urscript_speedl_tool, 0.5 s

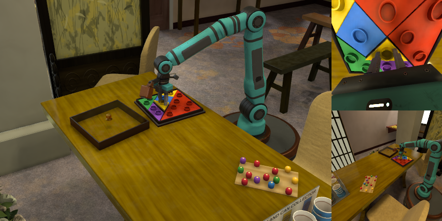R -18 990 1753, -1 100 0, 70 0 -72, 34. Base. Camera 1041, 0 51 86, 100 0 0

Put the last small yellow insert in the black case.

speedl(in_tool([-0.001, 0.000, 0.020, 0.00, 0.00, 0.00]), a=5)
rq_move(194)
set_base([0.000, 0.000, 0.000])
